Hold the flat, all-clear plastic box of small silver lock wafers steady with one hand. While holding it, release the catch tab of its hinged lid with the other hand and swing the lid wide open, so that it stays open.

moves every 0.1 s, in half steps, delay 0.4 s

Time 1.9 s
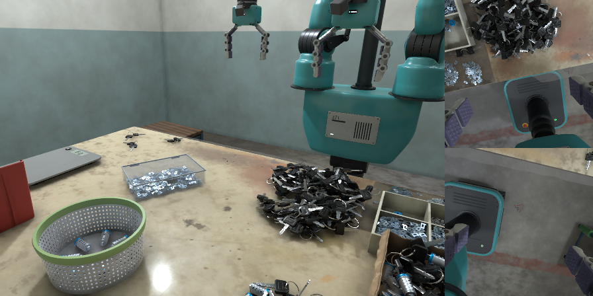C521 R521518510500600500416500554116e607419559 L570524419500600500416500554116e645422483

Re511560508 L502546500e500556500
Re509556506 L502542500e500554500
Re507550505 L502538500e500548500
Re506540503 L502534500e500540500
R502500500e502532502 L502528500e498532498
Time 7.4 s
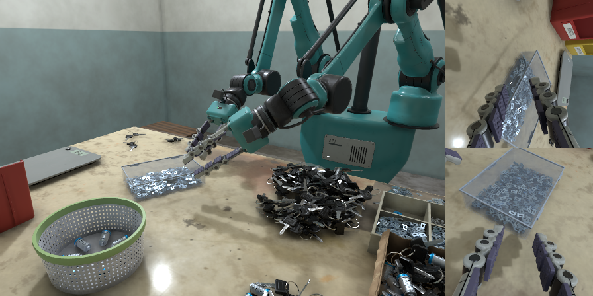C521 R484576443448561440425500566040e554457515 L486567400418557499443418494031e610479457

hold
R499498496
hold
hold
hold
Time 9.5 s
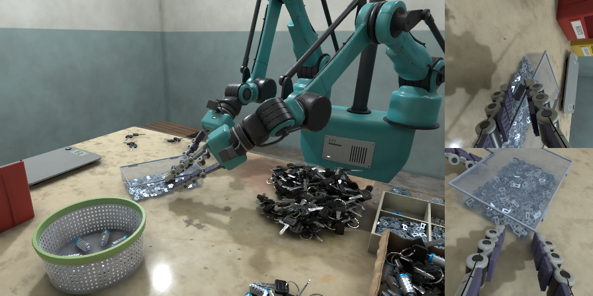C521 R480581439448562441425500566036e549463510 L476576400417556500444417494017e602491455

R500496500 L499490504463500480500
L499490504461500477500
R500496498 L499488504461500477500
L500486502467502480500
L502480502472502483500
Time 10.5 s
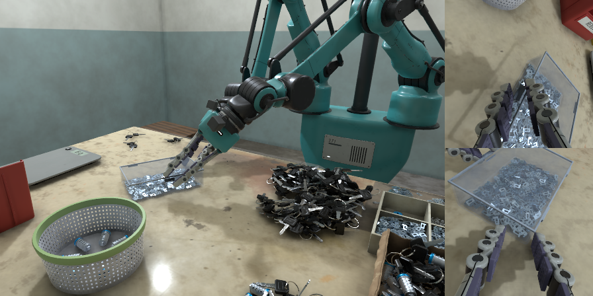C521 R480581438448562441425500566036e549463510 L475573401429567477429433522017e601485463

L496456513504500501500
L496470510
hold
hold
hold
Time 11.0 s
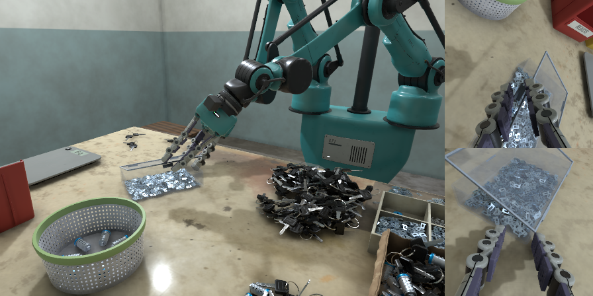C521 R480581438448562441425500566036e549463510 L474564402431568475428435524017e603480466

L502496500500500500500
hold
hold
hold
L502496500500500500510
L502496500500500500505
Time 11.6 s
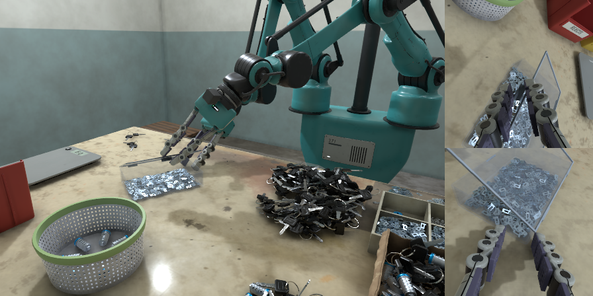C521 R480581438448562441425500566036e549463510 L474562403431568476428435523016e603479467

hold
hold
hold
hold
L499490506
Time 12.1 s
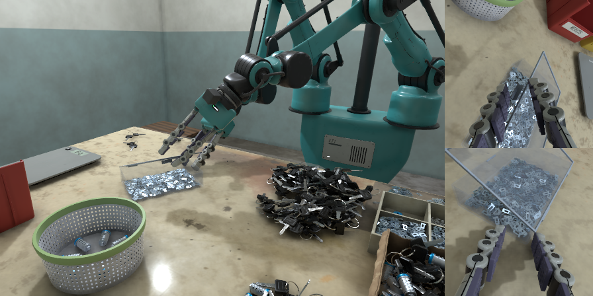C521 R480581438448562441425500566036e549463510 L474562403430568476428435524024e603479467

L491480515502498500500
L481464527506494503505
R500496500 L471446540512488504500
L463434551517482507516
R500496498 L458428560523478508500
L452432567525476510508
L451440573527476510500
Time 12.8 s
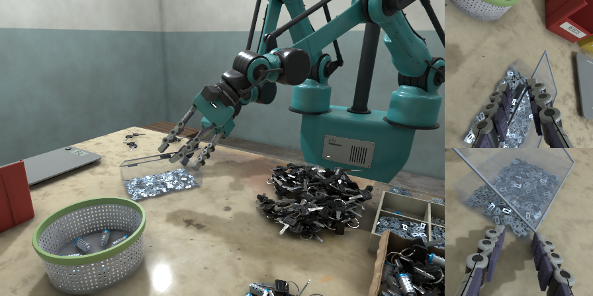C521 R480581438448562441425500566036e549463510 L472559405431568476428434522021e603478468

L454452571525476510500
L463468567523478510500
L470480558519480509500
L478490547515484507500
L485494532509490506500
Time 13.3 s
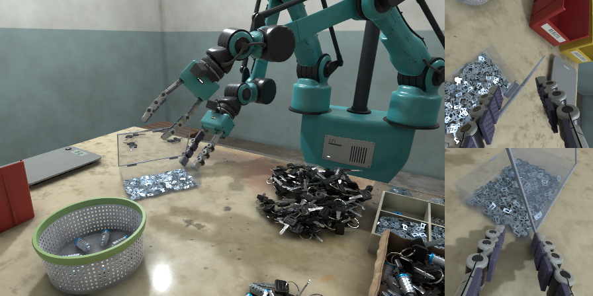C521 R480581438448562441425500566036e549463510 L463547417431568476429429501046e602476474

L493496517506494503500
hold
hold
hold
hold
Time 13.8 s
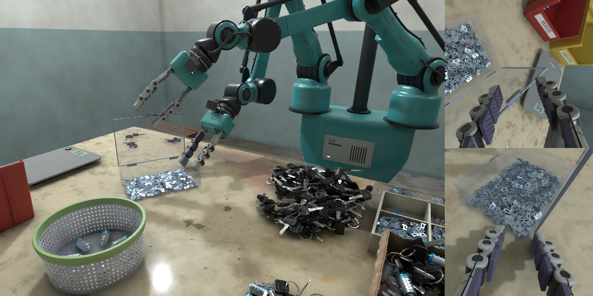C521 R480581438448562441425500566036e549463510 L457543428431568475434427483046e599477479

hold
hold
hold
hold
hold
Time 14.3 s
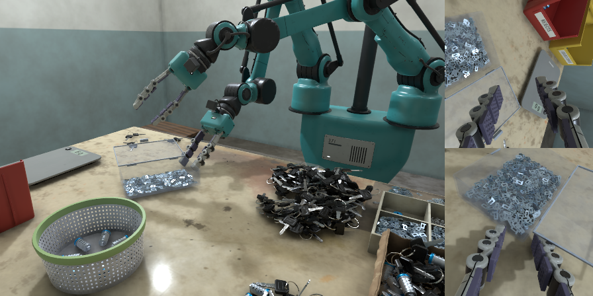C521 R480581438448562441425500566036e549463510 L456543429431568475435427481046e599477479

hold
hold
hold
hold
hold
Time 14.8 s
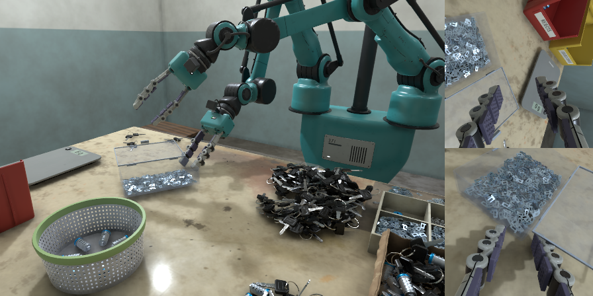C521 R480581438448562441425500566036e549463510 L456543429431568475435426481046e599477479

hold
hold
hold
hold
hold
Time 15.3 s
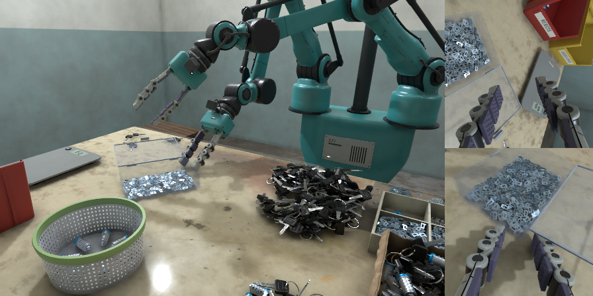C521 R480581438448562441425500566036e549463510 L456543429431568475435426481046e599477479

hold
hold
R507490507500500500503 L511492492500500500506
R514484516500500500510 L523486482500500500519
R521476530 L543478462
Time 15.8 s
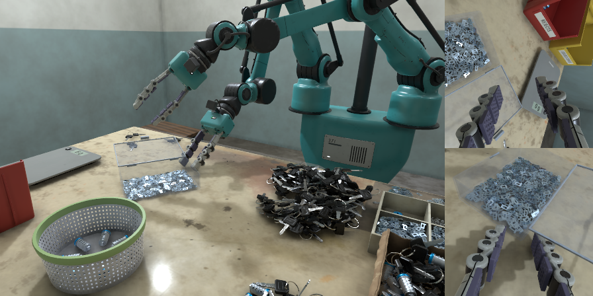C521 R480581438448562441425500566036e549463510 L456543429431568475435426481046e599477479

R528466537500500502523 L559470449500500500526
R536454542 L574464433
R542444543498500500535 L583460425500500500522
R543436544 L588458419
R544434542500500500530 L588456419500502500519
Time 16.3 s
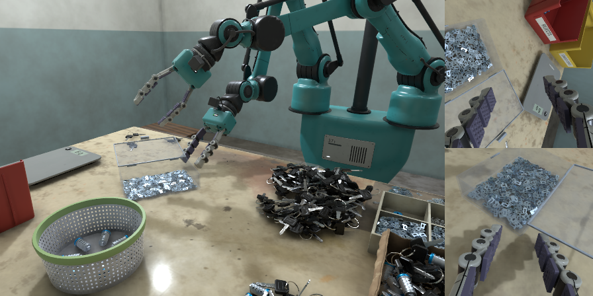C521 R482579441448562441425500566049e551461512 L460542425431568475435427481068e601475478

R539438537 L581460424
R535446532500500502513 L574464431500500500508
R526458525 L557470447
R519468517 L543478460
L526486478
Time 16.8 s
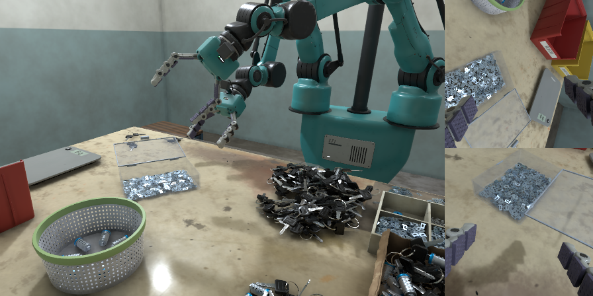C521 R490568449448562441425500566109e560452521 L476534409431568476435427482111e611466474

hold
R504494501 L507494497
hold
hold
hold
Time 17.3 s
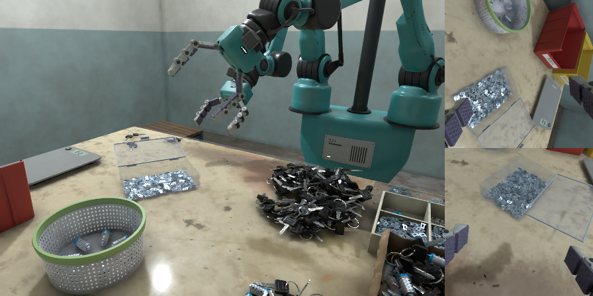C521 R494561454448562441425500566116e569446530 L486530400431568476435427481116e618462471

hold
hold
hold
hold
hold
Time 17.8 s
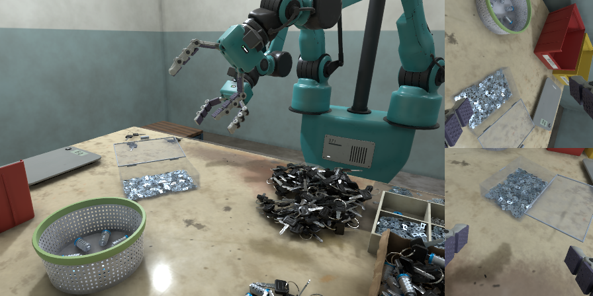C521 R494561454448561441425500566116e569446530 L486530400431568475435427481116e618462471

hold
hold
hold
hold
hold
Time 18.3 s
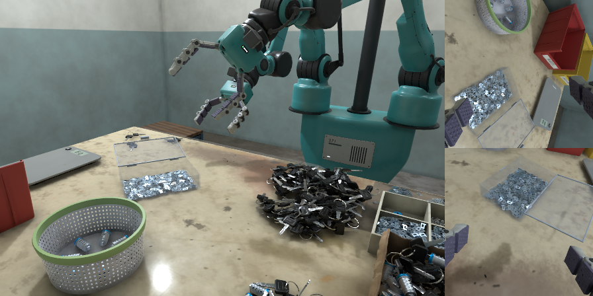C521 R494561454448561441425500566116e569446530 L486530400431568475435427482116e618462471

done
